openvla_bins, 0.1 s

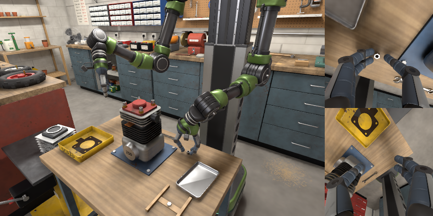R -270 -82 887, 4 90 44, -28 -41 87, 70, tips 0 -45 145, 12 43 147, -12 43 146. L 109 181 816, 4 90 44, -96 -9 27, 22, tips 0 20 145, 12 -19 147, -12 -19 147. Base. Camera 549, -4 -90 -44

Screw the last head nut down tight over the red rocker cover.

128 128 128 128 128 128 142 128 128 128 128 128 128 128 128 128 128 128 128 128 128 128 45 128 128 128 128 128 128 128 128 128 128 128 128
